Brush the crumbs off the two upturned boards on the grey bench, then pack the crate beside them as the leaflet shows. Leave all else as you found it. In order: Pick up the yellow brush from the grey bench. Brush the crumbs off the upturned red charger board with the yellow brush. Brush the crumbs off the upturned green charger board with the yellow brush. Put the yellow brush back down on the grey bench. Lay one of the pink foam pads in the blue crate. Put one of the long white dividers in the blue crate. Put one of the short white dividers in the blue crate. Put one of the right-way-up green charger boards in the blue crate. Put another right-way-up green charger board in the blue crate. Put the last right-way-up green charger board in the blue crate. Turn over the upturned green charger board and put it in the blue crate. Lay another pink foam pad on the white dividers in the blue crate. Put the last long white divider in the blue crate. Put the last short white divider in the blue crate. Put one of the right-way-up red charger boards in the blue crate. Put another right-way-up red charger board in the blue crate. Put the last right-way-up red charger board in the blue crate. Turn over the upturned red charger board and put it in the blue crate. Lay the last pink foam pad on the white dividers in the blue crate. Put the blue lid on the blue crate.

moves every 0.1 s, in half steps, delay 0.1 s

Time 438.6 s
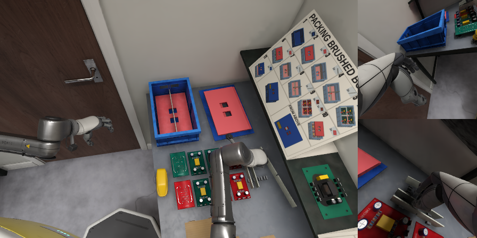C561 R577730327507600501598493516000t517542634i525558635m507557635r489544570e528684236 L413714349504600496433500426080t511497634i525401635m507400635r488400631e306653322

Rt501517494r500500497
Rt501516494r500500497
Rt501516494m500491495r500500497
R499496497t501516494r500500497
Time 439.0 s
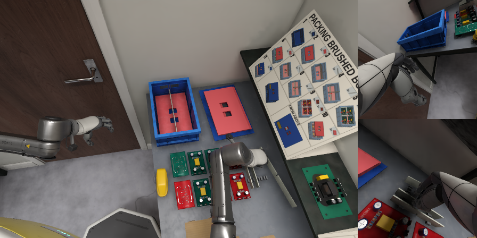C561 R577730327507600501598493516000t517543634i525557635m506557636r489544566e528684236 L413714349504600496433500426080t511497634i525401635m507400635r488400631e306653322

R499486497t501516494r500501497
R498472499t500516494r500501497
R498456499t500516494r500501497e515490503
R497444501500498500500t500516494
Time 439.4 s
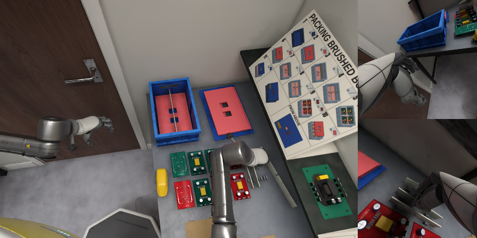C561 R577725327507600501598493516000t517543634i525558635m507556635r489545562e529683235 L413714349504600496433500426080t511497634i525401635m507400635r488400631e306653322

R484438509500490500500t500516494r500501498
R468438519500482500500t500516494
R448442530500474500500t500516494r500501499
R437446537501466498500t500516494
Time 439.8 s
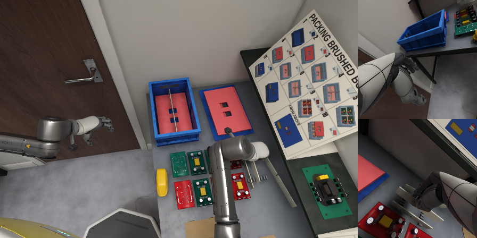C561 R571713331507600502596493528000t517543634i525558635m507556635r489546560e532681236 L413714349504600496433500426080t511497634i525401635m507400635r488400631e306653322

R433446539501462498500t500516494e514488512
R433448539502462501500t500515494e516484516
R433448539502462501500t499515494e516486520
R433452539502462501500t499515494e512488525
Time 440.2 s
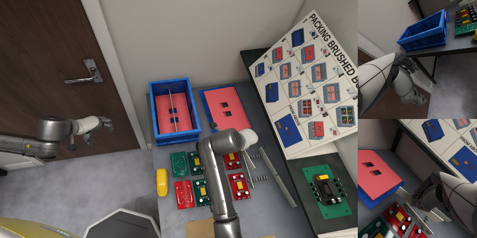C561 R559704339507600504586492550000t517543634i525558635m507556635r489546560e534680238 L413714349504600496433500426080t511497634i525401635m507400635r488400631e306653322

R429460541502462501500t499515494e509488530
R427468545502462501500t499515494
R424480545502462501500t499515494
R421490546502462501500t499515494
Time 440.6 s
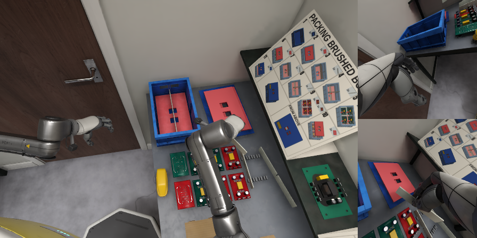C561 R544696348506600507570491571000t517543634i525558635m507556635r489546560e536677243 L413714349504600496433500426080t511497634i525401635m507400635r488400631e306653322

R420496548502462501500t499515494
R419500549502462501500t499515494
R420500548502462501500t498515494e495492540
R421500546502462501500t498515494e497490541
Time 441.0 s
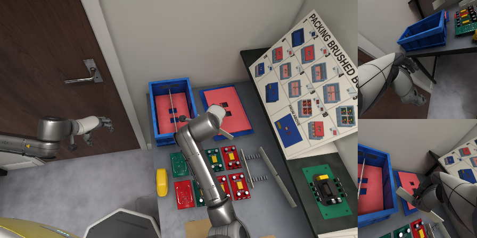C561 R525696360504600509545491589000t517543634i525558635m507556635r489546560e534676252 L413714349504600496433500426080t511497634i525401635m507400635r488400631e306653322

R421500546502462501500t498515494e495490543
R423500547502464501500t498515494
R422498549503462499500t498515494
R422498549502462501500t498515495
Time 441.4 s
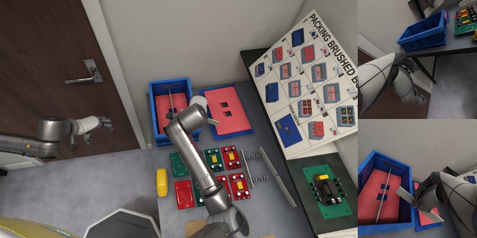C561 R511696369502600509523490597000t517543634i525558635m507556635r489546560e533675259 L413714349504600496433500426080t511497634i525401635m507400635r488400631e306653322

R420500548503462502500t498515495
R420500548503462502500t498515495
R425500544502464501500t498515494
R432502541502468501500t497515494
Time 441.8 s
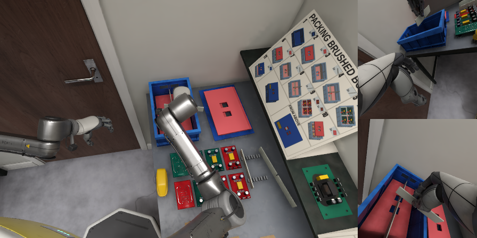C561 R495696380500599511495489599000t517543634i525558635m507556635r489546560e530672269 L413714349504600496433500426080t511497634i525401635m507400635r488400631e306653322

R451508530502476501500t497515494
R469514518502484501500t497515494
R484510509502490501500t497515494
R493504503t497515494
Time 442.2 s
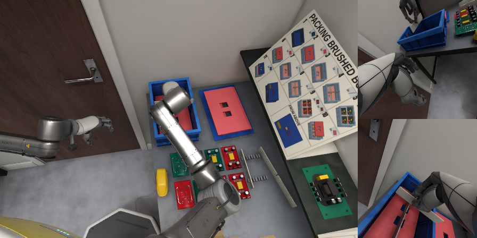C561 R485699386498599511479489597000t517543634i525558635m507556635r489546560e527670277 L413714349505600496433500426080t511497634i525401635m507400635r488400631e306653322

Rt497515495
Rt497515495
Rt497515495
Rt497515494
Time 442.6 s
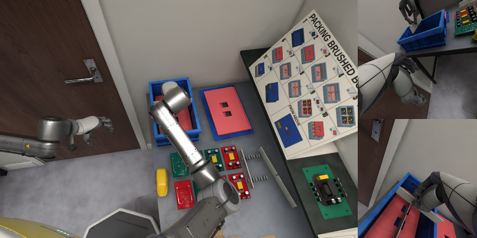C561 R485699386498599511479489597000t517543634i525558635m507556635r489546560e527670277 L413714349505600496433500426080t511497634i525401635m507400635r488400631e306653321

Rt496515494
Rt496515494
Rt496515494
R502498497t496515494
Rt496515494
Rt496515495
Rt496515495
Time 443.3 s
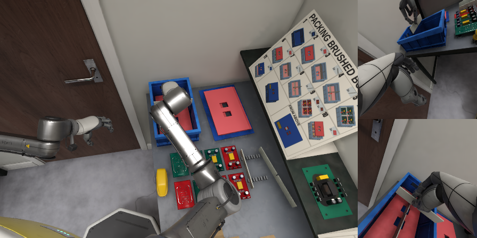C561 R485699386498599511479489597000t517543634i525558635m507556635r489546560e527670277 L413714349505600496433500426080t511497634i525401635m507400635r488400631e306653322

Rt496515495
R498500499500498500500t496515494
R498502499498496499500t495515494
R498502499496494499500t495515494
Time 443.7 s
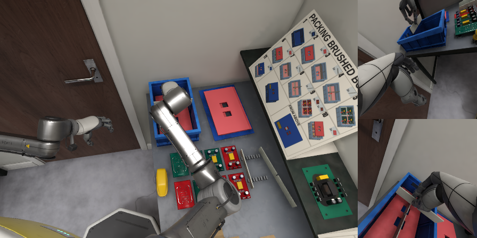C561 R485699386498599511478489597000t517543634i525558635m507556635r489546560e527670277 L413714349505600496433500426080t511497634i525401635m507400635r488400631e306653322

R498504499496494499500t495515494
R498502499496496499500t495515494
R499500497498498499500t495515495i499494498
Rt495514495
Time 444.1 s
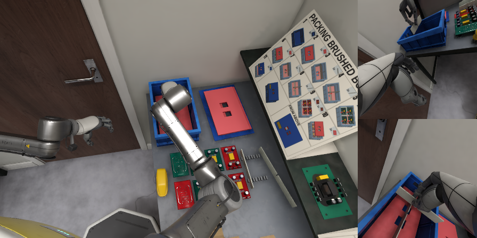C561 R484700386498600508474492596000t517543634i525558635m507556635r489546560e528668279 L413714349505600496433500426080t511497634i525401635m507400635r488400631e306653322

Rt495514495
Rt495515494m499493496
Rt495515494
Rt494514494
R501498498t494514494
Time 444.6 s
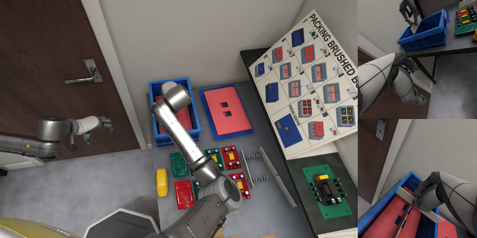C561 R484700386498600508474492596000t517543634i525558635m507556635r489546560e528668279 L413714349505600496433500426080t511497634i525401635m507400635r488400631e306653322

R501496498499498502500t494514495
R501500498t494514495m499493497
R501508498t494514495
R501514498t494515495
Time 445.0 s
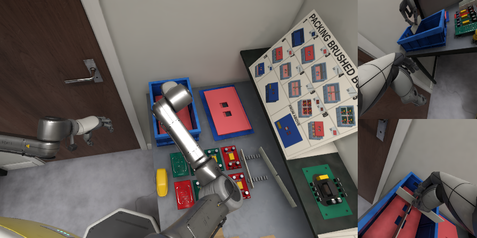C561 R485701386498600507473493596000t517543634i525558635m507556635r489546560e528668279 L413714349505600496433500426080t511497634i525401635m507400635r488400631e306653322

R501514498t494515494
R501514498t494515494
R499514497t494514494
R499510497t494514494
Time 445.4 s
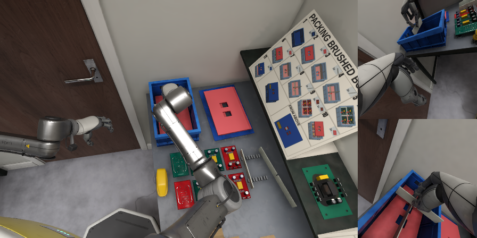C561 R485704386497600507473493596000t517543634i525558635m507556635r489546560e527669278 L413714349505600496433500426080t511497634i525401635m507400635r488400631e306653322

R499506497t494514494
Rt494514495
Rt494514495
Rt494514495
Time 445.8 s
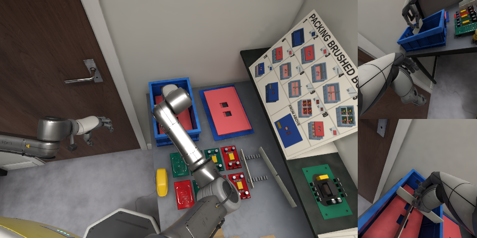C561 R485705386498600507473493596000t517542634i525558635m507556635r489546560e527669278 L413714349505600496433500426080t511497634i525401635m507400635r488400631e306653322

Rt494515495
Rt494515495
R501508498t494515495
R501528498t494515494
R499544497t494514494
R499550497t494514494
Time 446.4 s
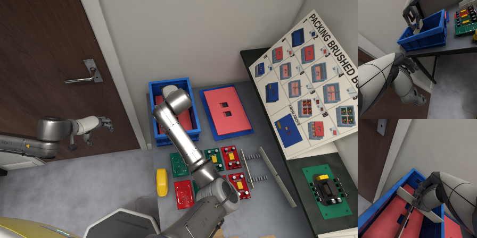C561 R485709386497600507473493596000t517543634i525558635m507556635r489546560e525671277 L413714349505600496433500426080t511497634i525401635m507400635r488400631e306653322

R499548497500500500500t494514494
R499544497t494514495
R499538497t494514495
R501534498t494514495
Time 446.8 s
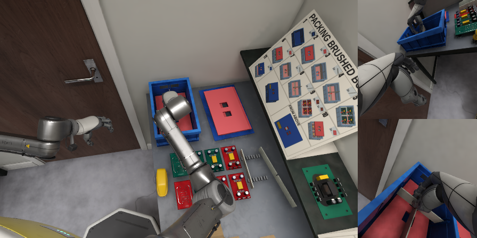C561 R485719386497600506473493596000t517542634i525558635m507556635r489546560e523674276 L413714349505600496433500426080t511497634i525401635m507400635r488400631e306653322

R501526498t497507498i500497499m499496498
R499516497t500500499i500500501m500500501
R499506497t500499500i500501500m500501500
hold
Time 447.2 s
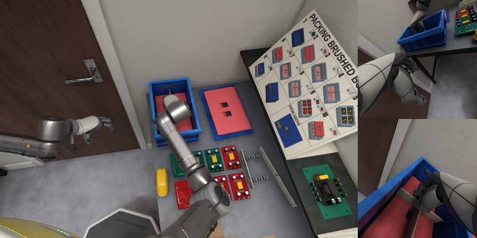C561 R485724386497600507473493596000t517542634i526558636m507556635r489546560e521675275 L413714349505600496433500426080t511497634i525401635m507400635r488400631e306653322

Ri500501499m500501499
Rt500499500i500502500m500502500
Rt499496500i500504500m500505500
Rm500504500
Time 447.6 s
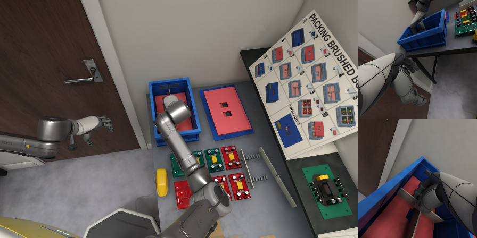C561 R485725386497600507473493596003t517540634i525560635m507558635r489546560e521675275 L413714349505600496433500426080t511497634i525401635m507400635r488400631e306653322

R501490498i500503500m500505500r500499504
R501476498t500499500i500502500r500499506
R501466498r500499507e512484511
R499466497m500501500r500499506
